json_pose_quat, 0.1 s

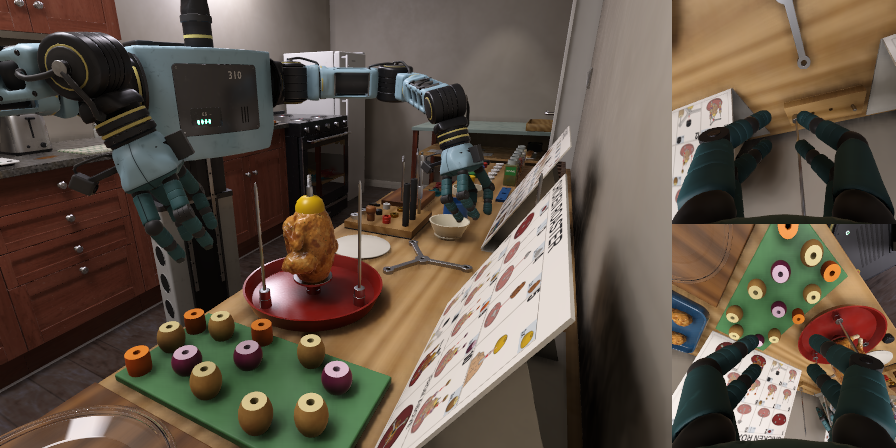R 464 -257 1014, 22 31 -93, -83 56 -1, 52, tips 18 -34 131, 19 34 131, -19 34 131, -19 -34 131. L 598 256 949, 39 -5 -92, 10 99 -1, 26, tips 18 21 131, 19 -21 131, -19 -21 131, -19 21 131. Base. Camera 929 -463 1197, -66 67 -34, 71 70 -2
{"right": {"position": [0.464, -0.257, 1.014], "rotation": [0.171, -0.462, 0.866, 0.087], "gripper": 0.052, "thumb": [0.018, -0.034, 0.131], "index": [0.019, 0.034, 0.131], "middle": [-0.019, 0.034, 0.131], "ring": [-0.019, -0.034, 0.131]}, "left": {"position": [0.598, 0.256, 0.949], "rotation": [0.201, 0.048, 0.978, -0.016], "gripper": 0.026, "thumb": [0.018, 0.021, 0.131], "index": [0.019, -0.021, 0.131], "middle": [-0.019, -0.021, 0.131], "ring": [-0.019, 0.021, 0.131]}, "base": [0.000, 0.000, 0.000]}

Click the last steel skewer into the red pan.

{"right": {"rotation": [0.170, -0.462, 0.866, 0.088], "thumb": [0.018, -0.035, 0.131], "index": [0.019, 0.033, 0.130]}, "left": {"position": [0.640, 0.282, 0.925], "rotation": [0.205, 0.061, 0.977, -0.016], "middle": [-0.019, -0.022, 0.131]}}
